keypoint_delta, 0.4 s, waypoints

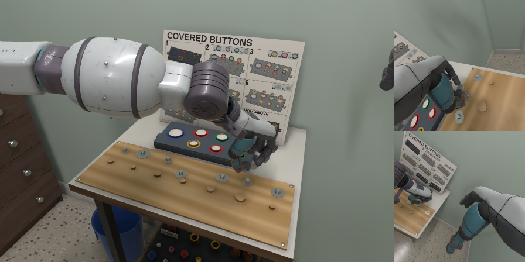R 272 160 307, 0 100 0, 34 0 94, 119, tips 21 -14 152, 30 130 154, 6 130 155. L 132 434 496, 2 100 1, -87 2 -50, 6, tips 24 -37 134, 27 -73 136, 9 -55 82. Camera 486, 0 55 83, 100 1 0

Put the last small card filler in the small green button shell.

R500500500500500499500500499 L486504573504500509497500492t500495498i501505498m500500500
